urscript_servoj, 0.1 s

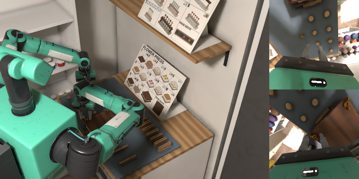R joints 71 -7 -97 75 73 -81 -126, 501 185 88, 0 1 -100, 50 -87 -1, 39. L joints 96 41 -123 84 98 -61 -96, 653 309 131, 1 0 -100, -69 72 -1, 30. Torso joints 772. Base. Camera -385 -789 1366, 62 45 -64, 59 -81 0
servoj([1.2389, -0.1280, -1.6874, 1.3010, 1.2695, -1.4091, -2.1935]) # right
rq_move(164) # right
servoj([1.6812, 0.7171, -2.1518, 1.4687, 1.7169, -1.0677, -1.6830]) # left
rq_move(185) # left
set_torso([0.772])
set_base([0.000, 0.000, 0.0000])

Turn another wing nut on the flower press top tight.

servoj([1.2445, -0.1314, -1.6923, 1.2964, 1.2786, -1.4084, -2.3064]) # right
